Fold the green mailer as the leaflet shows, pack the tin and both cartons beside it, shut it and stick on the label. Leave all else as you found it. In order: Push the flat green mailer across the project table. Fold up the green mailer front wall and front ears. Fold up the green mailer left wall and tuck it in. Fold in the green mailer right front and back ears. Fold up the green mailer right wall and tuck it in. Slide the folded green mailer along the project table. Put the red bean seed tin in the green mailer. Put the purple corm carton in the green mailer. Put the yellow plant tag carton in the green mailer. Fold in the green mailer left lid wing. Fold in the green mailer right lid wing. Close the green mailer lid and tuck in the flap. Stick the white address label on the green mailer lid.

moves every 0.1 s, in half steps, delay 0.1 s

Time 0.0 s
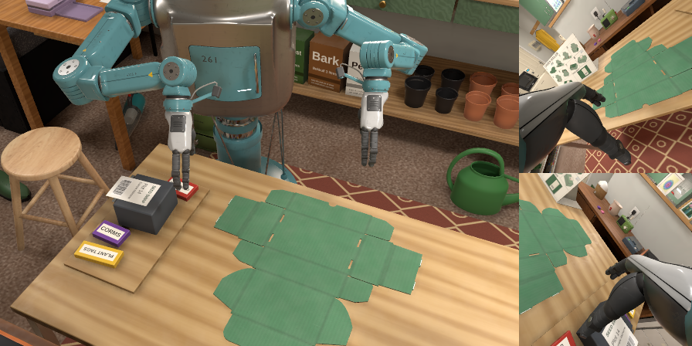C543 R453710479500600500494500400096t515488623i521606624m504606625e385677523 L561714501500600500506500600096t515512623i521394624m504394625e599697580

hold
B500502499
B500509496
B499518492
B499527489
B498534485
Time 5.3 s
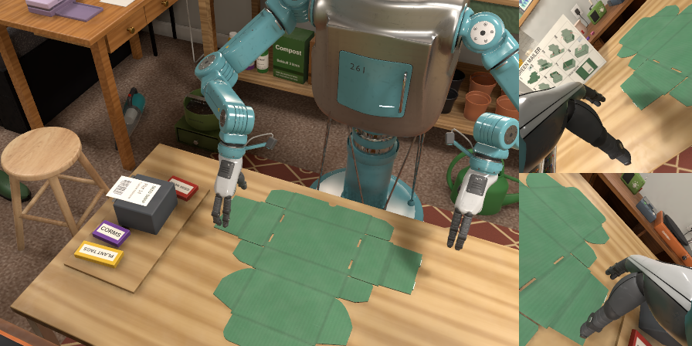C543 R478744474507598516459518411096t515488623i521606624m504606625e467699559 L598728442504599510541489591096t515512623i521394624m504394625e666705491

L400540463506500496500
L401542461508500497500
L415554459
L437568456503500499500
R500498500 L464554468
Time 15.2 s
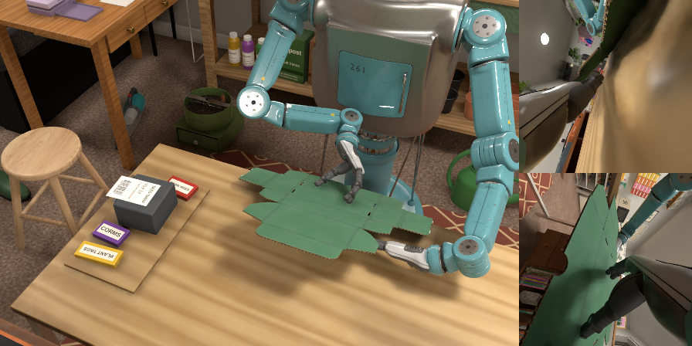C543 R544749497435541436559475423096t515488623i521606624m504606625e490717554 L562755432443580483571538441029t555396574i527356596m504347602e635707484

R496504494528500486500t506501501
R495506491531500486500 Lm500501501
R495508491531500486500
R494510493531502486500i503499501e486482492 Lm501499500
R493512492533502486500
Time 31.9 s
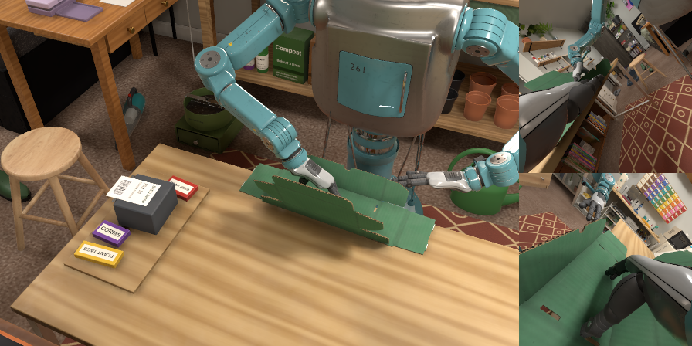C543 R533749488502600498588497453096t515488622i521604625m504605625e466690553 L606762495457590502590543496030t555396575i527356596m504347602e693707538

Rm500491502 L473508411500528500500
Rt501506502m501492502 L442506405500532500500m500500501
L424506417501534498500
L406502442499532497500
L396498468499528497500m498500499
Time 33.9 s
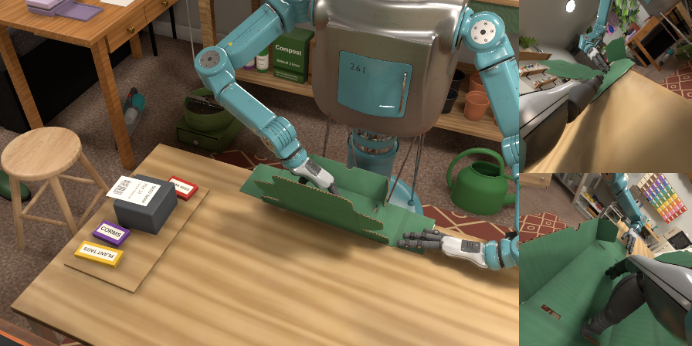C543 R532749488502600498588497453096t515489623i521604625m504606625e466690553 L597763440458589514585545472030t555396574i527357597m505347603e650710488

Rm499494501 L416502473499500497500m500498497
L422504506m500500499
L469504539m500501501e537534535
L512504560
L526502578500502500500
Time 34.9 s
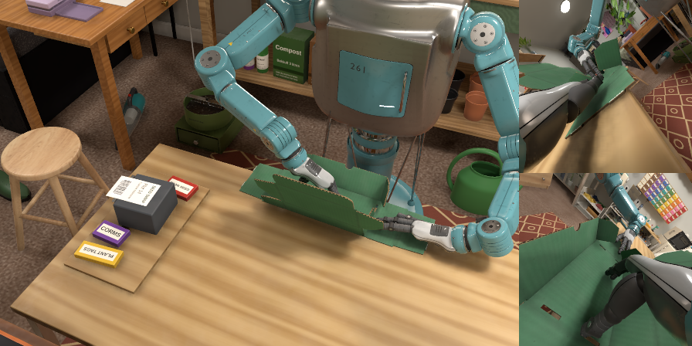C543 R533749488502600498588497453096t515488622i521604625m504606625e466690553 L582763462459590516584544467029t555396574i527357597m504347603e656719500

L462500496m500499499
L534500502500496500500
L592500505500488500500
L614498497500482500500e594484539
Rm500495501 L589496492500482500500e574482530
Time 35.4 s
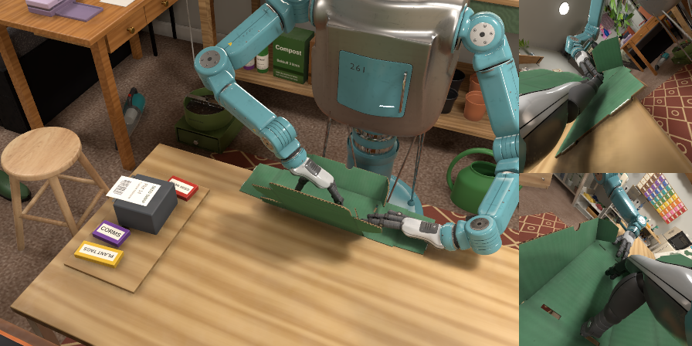C543 R533749488502600498588497453096t515489622i521604625m504606626e466690553 L590763462459590514585543471030t555396574i527357597m505346601e664718504

L545498494
hold
hold
Rm500496501
L500502500
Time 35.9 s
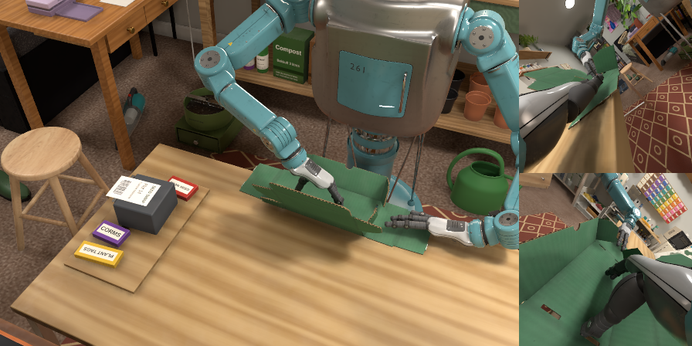C543 R533749488502600498588497453096t515489622i521604625m504606625e466690553 L595762461458590512586543474030t555396574i527357597m505346601e669716506

hold
hold
hold
hold
Rm499496502
hold
hold
hold
hold
Rt502504501
Rm500496501
hold
Rm500497501
hold
hold
Rm499497501
hold
hold
hold
hold
hold
hold
hold
hold
hold
hold
hold
Rm500497501
hold
hold
hold
hold
Rm499497501
hold
hold
hold
hold
hold
hold
hold
hold
Rm500498501
hold
hold
hold
hold
hold
hold
hold
hold
hold
hold
hold
hold
hold
hold
Rm499498501
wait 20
R498516505
R498510505
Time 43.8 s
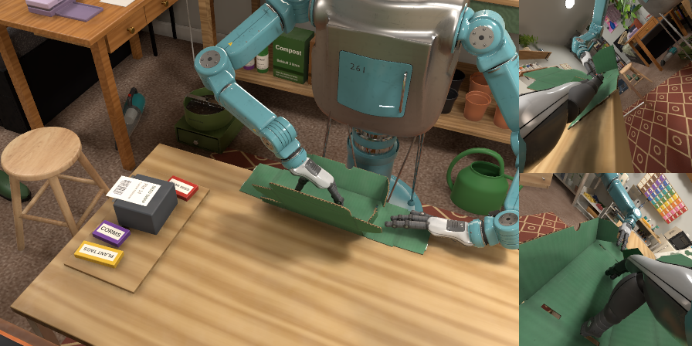C543 R532749488502600498588497453096t515489622i521604625m504607625e466689553 L595763461458590512586543474030t555396574i527357597m505346601e669716506

R498504504e498494499
R500500504m500497501e498492499
R501494503e498492499
R507490503t500498500
R539494511500502500500t499496500m500500499
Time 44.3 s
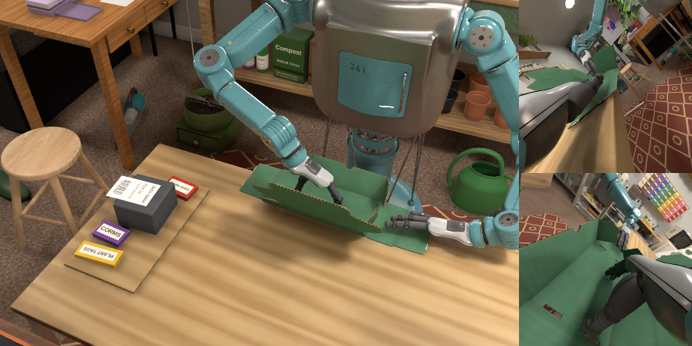C543 R533748488502600499588498453096t517492623i521604625m504605626e465688553 L595763461458590512586543474030t555396574i527357597m505346601e669716506

R572500526500506500500m500502499
R580504546500506500500t499498500
R569502556
R541502545
R516502523500498500500
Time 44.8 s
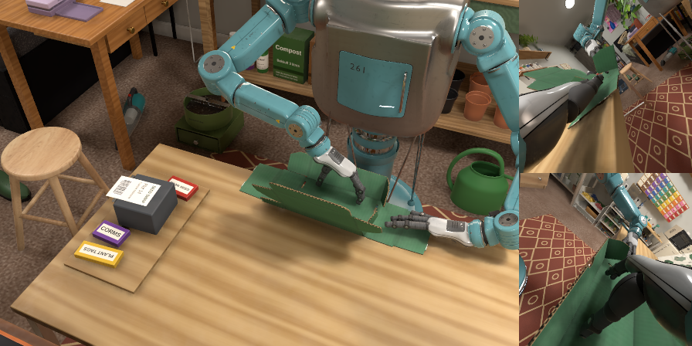C543 R549748499501600499587498450096t516488623i521604625m504606625e468692551 L595762461458590512586543474030t555396574i527357597m505346601e669716506

R503502512500496500500
R501502512501496498500
R503500512501496498500
R502500510500496500500
R502500505
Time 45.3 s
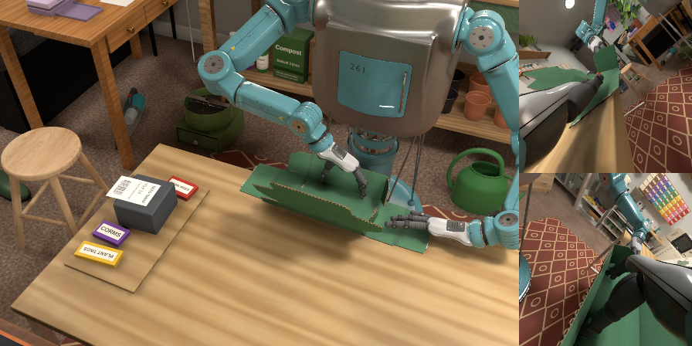C543 R550748502502600499588498453096t515488623i521604625m504606625e468692552 L595763461458590512586543474030t555396574i527357597m505346601e669716506

R499500497
R492500483i500502499
R486500469
R489500475
R496500489i500503499
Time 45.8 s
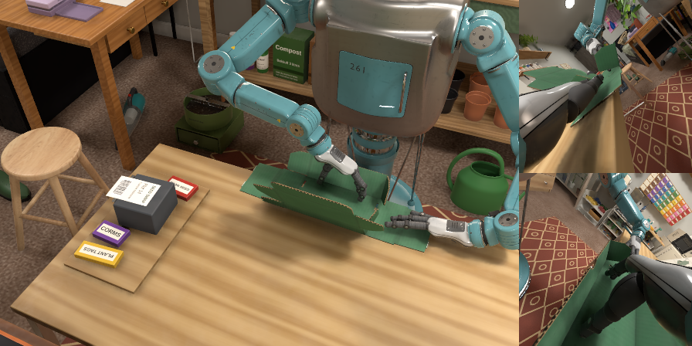C543 R548748498502600499588498453096t515488623i521603625m504606625e468691551 L595763461458590512586543474030t555396574i527357597m505346601e669716506

hold
hold
hold
hold
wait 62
R500492500 L533502524501490503500
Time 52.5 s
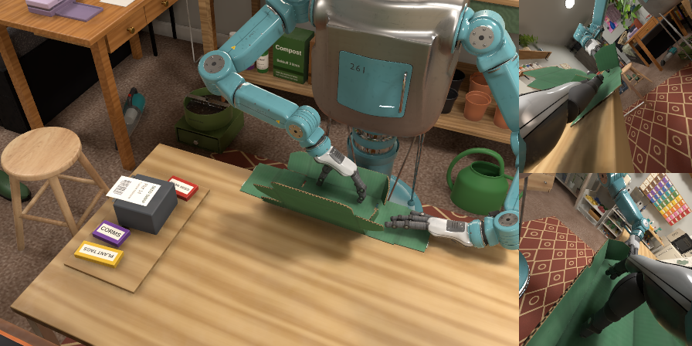C543 R548748498502600499588498453096t515488623i521605624m504606625e468691551 L595763461458590512586543474030t555396574i527357597m505346601e669716506

R500478500 L569502547502480505500
R502442501e491466491 L584502561502476505500
R500414500e488452488 L579502563502476505500
R497420503503510499500e486460496 L573506566500474504500
R497448507503522499500e488478503 L568508573500474504500
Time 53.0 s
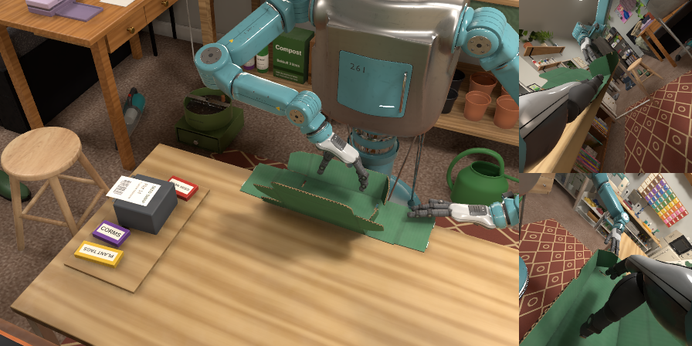C543 R548733498502600499587498451096t515488623i521605624m504606625e466683549 L614763476453588504588547493030t555396574i527357597m505346601e688711528

R497472512501532498500 L560516571499476506500
R497486512501538498500 L551520561501480507500
R495492511503540499500 L532516536501488503500
R497494512503538499500 L511506514
R497494512501538498500
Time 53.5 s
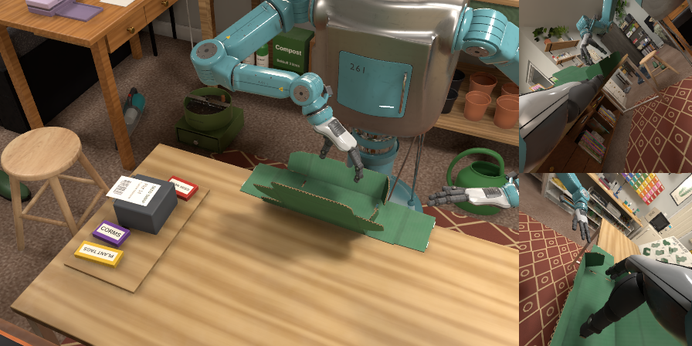C543 R547729501503600500567498426096t515488623i521605624m504606625e464684552 L624766488450586496586551506030t555396574i527357597m505346602e693708547

R496494514501540498500
R496494514501540498500
R496496514501540498500
R496498514503538499500
R496500514503538499500
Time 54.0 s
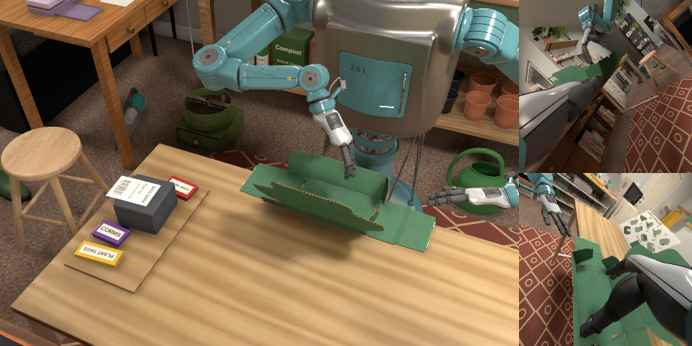C543 R546728504505600499536498407096t515488623i521605624m504606625e466689552 L624766488450586496586550506030t555396574i527357597m505346601e693708547

R497502512503540499500
R497502512501540498500e519514487
R497500512501538498500
R496500514503538499500
R496502514503540499500
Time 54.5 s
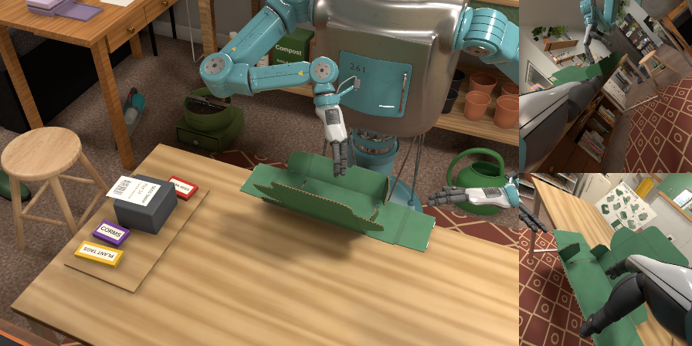C543 R545728508506600499501499400096t515488623i521605624m504606625e471694549 L624766488450586497586550506030t555396574i527357597m505346602e693707547

R495510511501538498500
R498544505500524500500
R497576501e503532521
R498560499
R498524499500500500500
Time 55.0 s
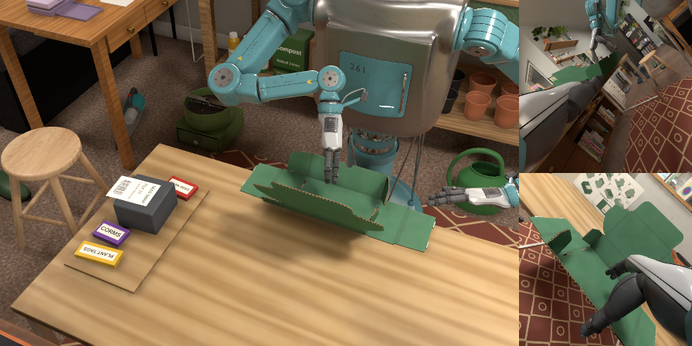C543 R544739509506600498482500402096t515488623i521605624m504606625e474701551 L624766488450586497586550506030t555396574i527357597m505346602e693708547

hold
R500500500
hold
hold
hold
L499500502
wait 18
R499530497 L498520499500500504500
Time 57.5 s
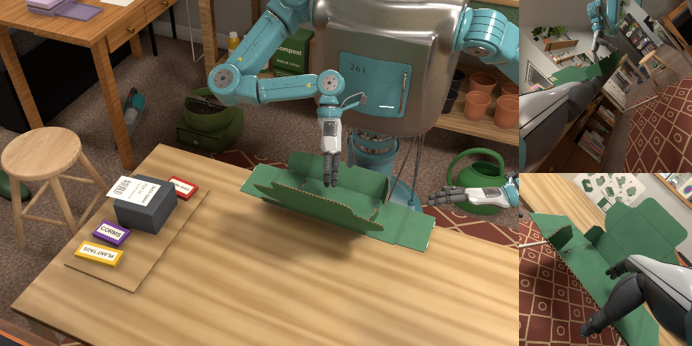C543 R544739509507600498482500402096t515488623i521605624m504606625e474701552 L624766488450586497586550506030t555396574i527357597m505346601e693708547

R497558497 L496540500499500506500
R496556498 L492550498499500506500
R498536499 L490548498499500506500
R500522500 L488534488
R499518502 L484518473499498502500
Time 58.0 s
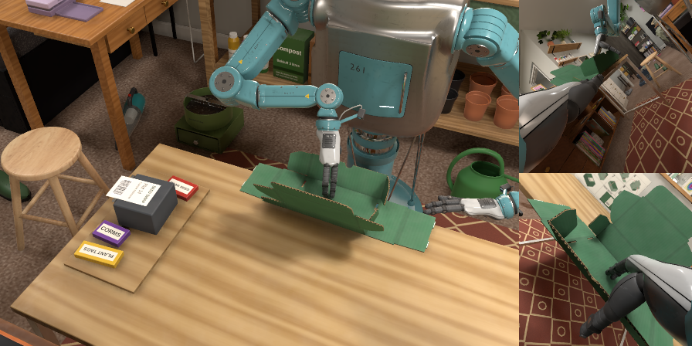C543 R544749508506600497482498402096t515488623i521605624m503606625e474705556 L622777487445583496583555506030t555396574i527357597m505346602e686716545

R499518502m501500501 L480508462
R499516502 L481500460500500500500e489508462
Rm501501502 L488492473
Rm502501502 L497482488
L502458496
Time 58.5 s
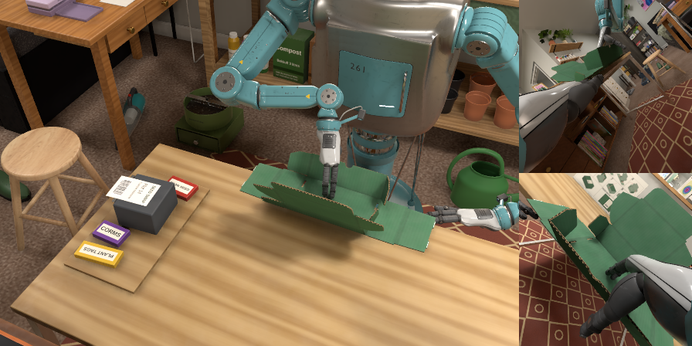C543 R543749508506600495482496402096t515488623i521605624m503605625e475705556 L619776480445583496583556506030t555396574i527357597m505346601e684717539

Rm502502501 L502432496
L492420490502504496500
Rm502503501 L478418481502508492500e535458467
L465416475501514489500e531452442
L454412475500518485500
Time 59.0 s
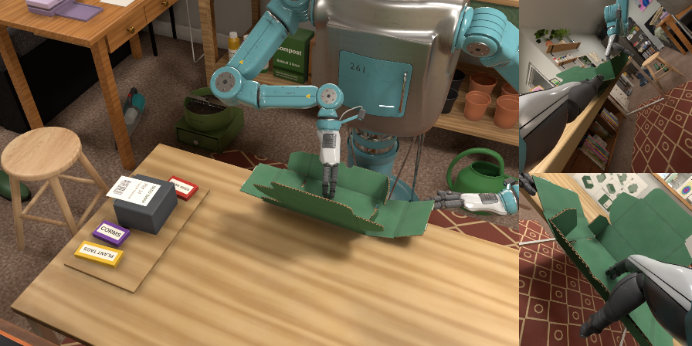C543 R543749508505600495482496402096t515488623i521605624m504607625e475706556 L614754476451587500587549500029t555396574i527357597m505347603e692707533

L441410471498520479500
L436414473499518478500m499499498
L457446483499510484500
L485480493m500498497
Lm500498498
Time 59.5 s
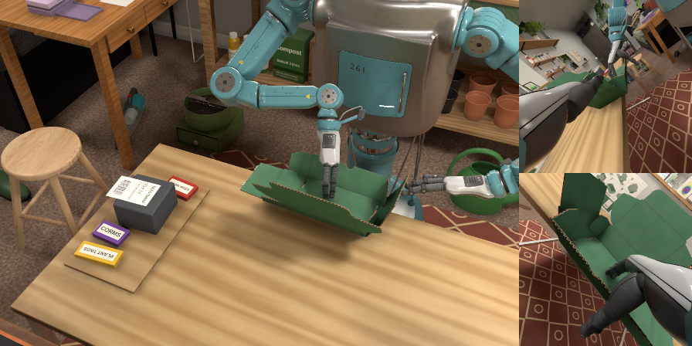C543 R543749508505600495482496402096t515488623i521605624m505608625e475706556 L604740472464593504593537490029t555396574i527357597m504347602e693698515

Rm501499502 Lm500499499
hold
Lm501499499
Rm500499501
Rm500498501 L499502497
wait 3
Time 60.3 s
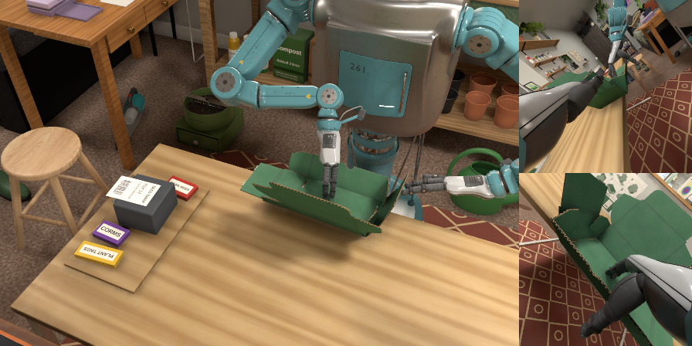C543 R543749508506600494482496402096t515488623i521605624m504608625e475706556 L604740472463593503592537490030t555396574i527357597m505346602e693698515

R498514499512498497500t500510501i500494501m500493500 L486492496500504496500
R497512497515498496500t500516501i500489501m500487500 L472482494500506491500
R498510495515498496500t500515501i500489500 L466476493499508488500
R499510497515500496500t500513500i500493499m500485501e498490490 L465476495499508488500
R499510497514500498500t500507500i500492499m500485501 L465478495499508488500
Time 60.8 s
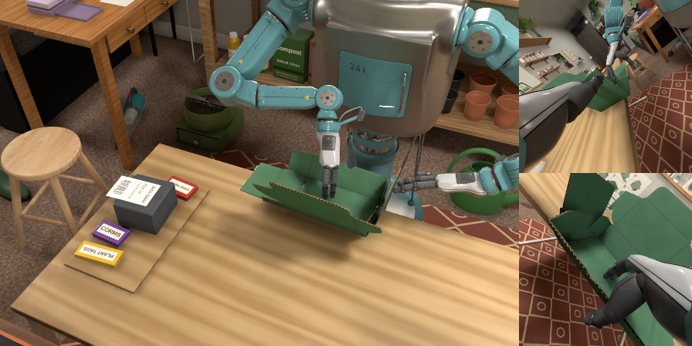C543 R543749506507600500482501402075t515506624i521591626m504602624e474704554 L598735471471596505594529485030t555396574i527357597m505346602e689698508

R499510497514500498500t499500500i500490500m500485502 L468480494499508488500
R498510499513500495500i500495500m500485502 L470484493499508488500m499499499
R498512499513500495500i500496500m500485502 L472488494496508489500
R500512500514498498500 L474492495496508489500m499500500
R499512502514498498500m500487501 L475492493498508490500
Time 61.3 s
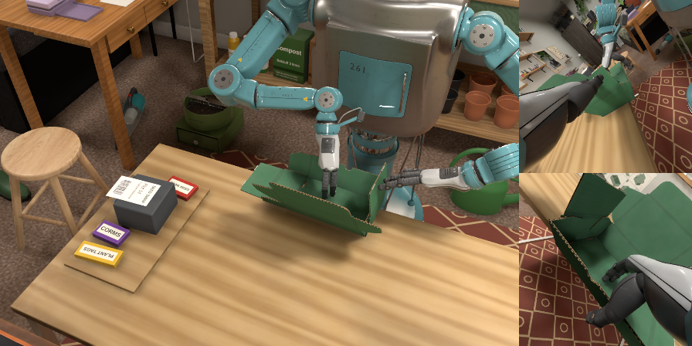C543 R543748504507600505483506402070t515504624i521583625m504595625e474702552 L591732469481598504595520478030t555396574i527357597m504346601e680700499

R499514502515500496500t501506500i500497500m500497501 L475492493499508488500
R500514500515500496500t501509500i500496500 L477492494497508488500
R500514500514500498500t501510500i500494500m500496501 L479494493496508489500
R499514497512500497500t500510500i500494499m500494501 L483498490496508489500
R499514497t500510499i500493499m501493501 L484500491497508488500
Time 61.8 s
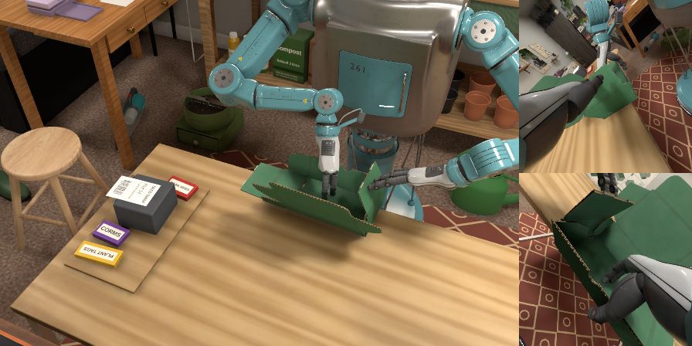C543 R542748503508599510484511402056t515513624i521576625m504592624e475701551 L586730467490600503595510470030t555396574i527357597m504346602e671701492

R498516499t500511499i500493499m501492501 L484498491497506488500
R498516499t501510499i500493499m500492501 L484498491497506488500
R500516500t501508499m500492501 L483498490495508487500m499501500
R500516500t500505500i500499501m500494502 L483500490493510486500
Rt500502500i500502501 L482500487492510483500m499501501
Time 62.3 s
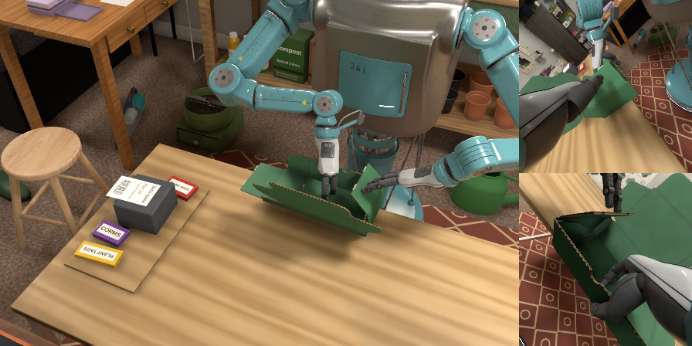C543 R542748501508599511484512402044t515518624i521568625m504586624e475701551 L582729465503600498592497462030t555396574i527357597m505347601e662700486

Rt500501500i500503501m500497502 L482500487493510481500m499499500
Rt500501500i500503500 L482502487493510481500
Rt500500501 L487500490492506483500m498501502
Ri500502500 L492500490494502489500
Rt501500500m501499501 Lm497501501
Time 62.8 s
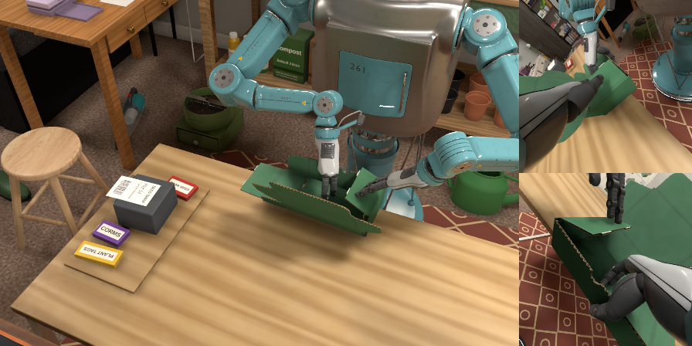C543 R542748501508599510484512402048t515516625i521572625m503586624e475701550 L580729462514599493588484456030t555396574i527357597m507345601e653698481

Rt500500499 Lm496500500
L499504497497498497500m495500500
Ri500501500 Lm495501501
R501514507 L498504499499498497500m494501501
Rt500499501i500503501m500500502 L498504499m494502501
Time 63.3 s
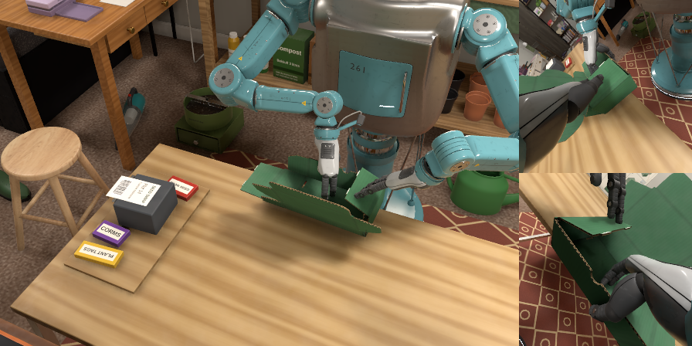C543 R542748501508599511484512402049t515515624i521573625m504585623e475701550 L580729462515599492588483456031t555396574i527357597m506345600e653698481

R502514510t500494501i500509501m500503502 Lm495503502
R501512512t500489500i500515500m500505502 Lm495504504
R500510513t500489500i500516500m500506502 Lm496504504
R502498510502498496500i500514499m501505502
R500480504492496494500i500510499m501504502 Lm498504504
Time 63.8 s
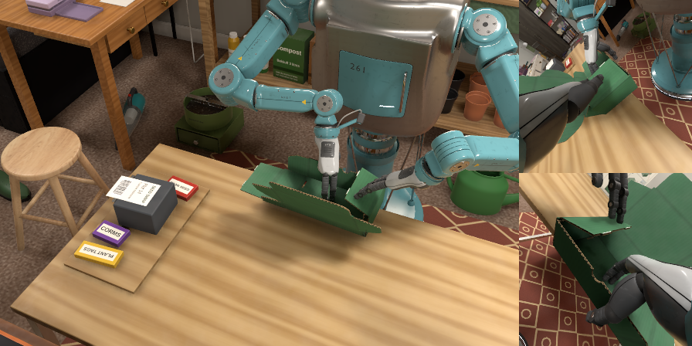C543 R543747503509599510485511402075t515503625i521592625m504592625e474701551 L579729462515599492588484456030t555396574i527357597m503346600e653698481

R503468497481492489500i500502500m501503501 Lm498502503
R504470495473490488500i500499500m499500500e473494530
R506478496466490487500m500499500e474500537 Lm499502503
R506482496464490488500i500498500 Lm499504505
R508484497464490488500 Lm500504505
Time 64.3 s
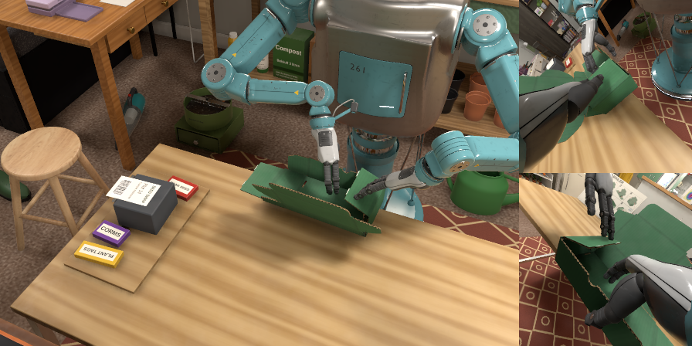C543 R544740501519597487492488401076t515502625i521592625m504593626e468701559 L579729462515599492588483456030t555396574i527357597m503346601e653698481

R508486497465488486500 Lm500504505
R510486498465488486500 Lm500504504
R509486500465490486500 Lm500503503
R510486502464490488500
R512486503464490488500 Lm500504504
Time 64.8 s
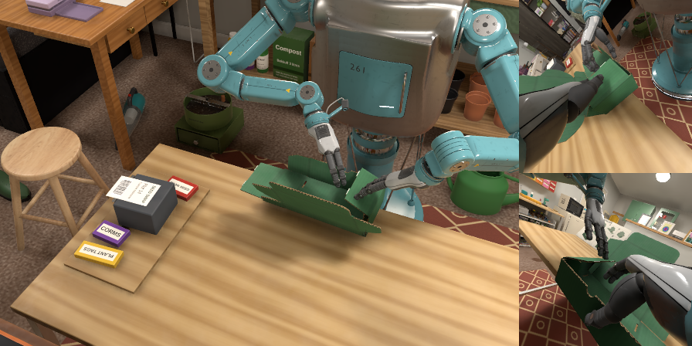C543 R547736499532585459499457410075t515502625i521592625m505592626e465705573 L579729461515599492589484457030t555396574i527357597m504346602e653698481

R513486506465490486500
R513486506463490485500e505522551
R514486504462490487500
R513486501464490488500
R522492490478494490500
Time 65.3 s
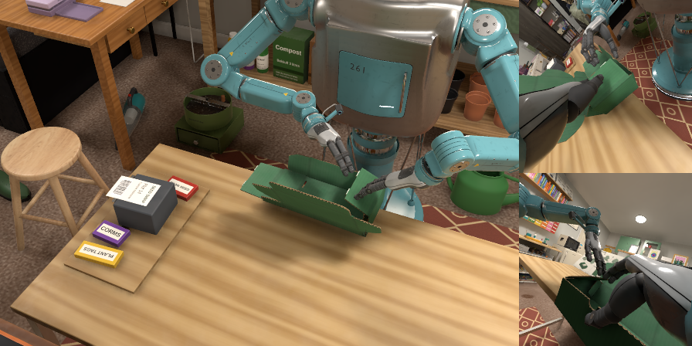C543 R551731500547562437500429430075t515502625i521592625m505592626e467712586 L579729462514599492589484457029t555396574i527357597m504347602e653698481

R541500473502504495500
R547504464518510499500
R537506473523510502500
R518506484521506503500
R507504490516500503500
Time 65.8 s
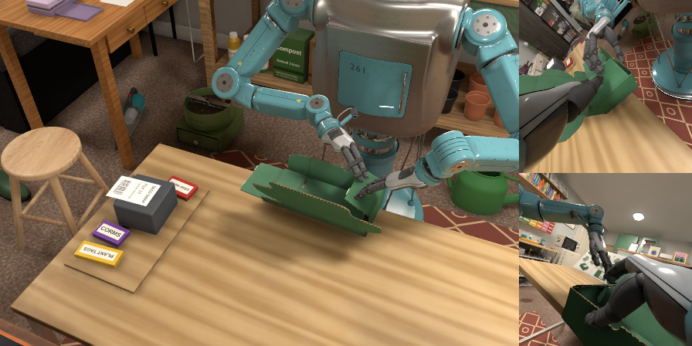C543 R560732494544569443495439421075t515502625i521592625m505592626e475716574 L579729461515599492589483457029t555396574i527357597m504347602e653698481

R502502495510498502500
Lm500504504
hold
R498500499 Lm500504505
hold
hold
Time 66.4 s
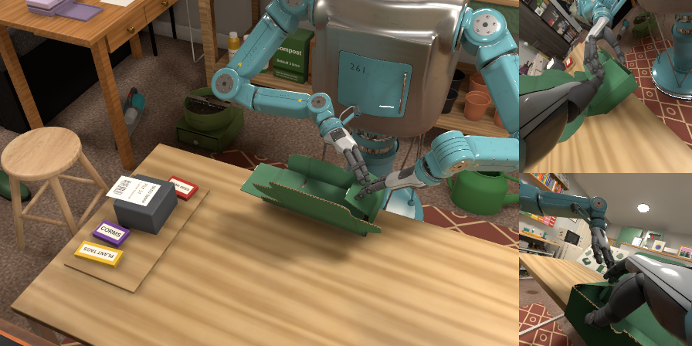C543 R560732493544572446496442419075t515502625i521592625m505592626e474715572 L579729461515599492589484457029t555396574i527357597m504347603e653698481

Lm500503504
Lm500503503
R499502497 Lm500502502
Lm500504504
Lm500502503
Rm499499499
Lm500502502
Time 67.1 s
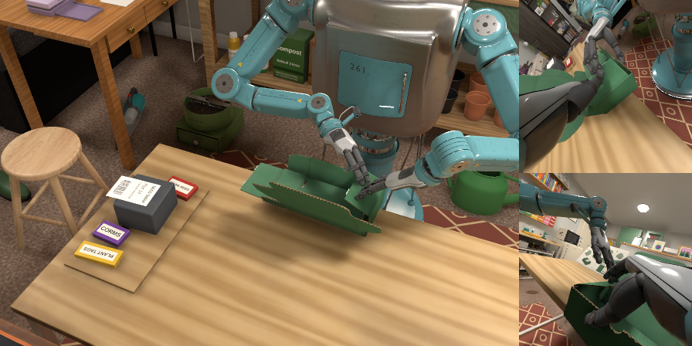C543 R560732493544572446496442419075t515502625i521592625m504592625e474715572 L579729461515599492589483457029t555396574i527357597m504347603e653698481

L505504498
L532500488500500504500m500502502
L561500477503502512500m500501500
R500500500m500499501 L574516468503504521500m500497497
L569536464504506530500
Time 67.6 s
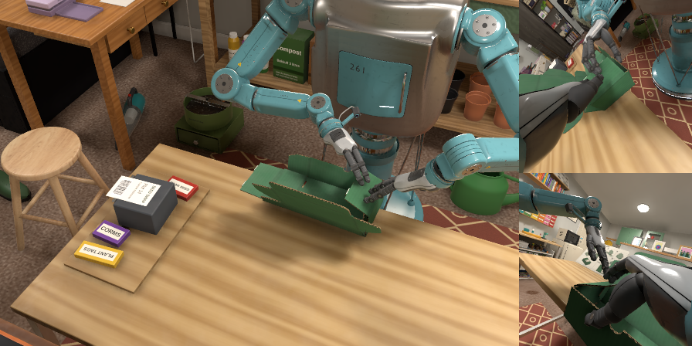C543 R560732493544572446496442419075t515502625i521592625m504593625e474715572 L589730457506600494589492455027t555396574i527357597m504351608e663698484

L557552462504504535500m500496495
L542558462501504536500m500497496
L525564461499504535500
L509568460499504535500
L496566456498504534500
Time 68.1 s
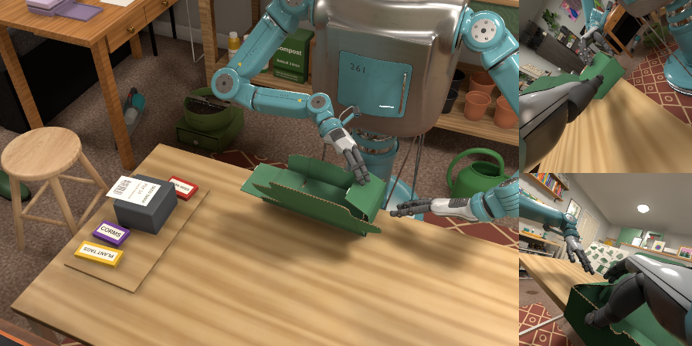C543 R560732493544572446496442419075t515502625i521592625m504593626e474715572 L597745447473596496585522452028t555396574i527357597m504349605e668704492

L483560455497504531500
Rm499498500 L458544448494504528500
L437530445492506523500
L437518451492506514500
L449512461493504510500
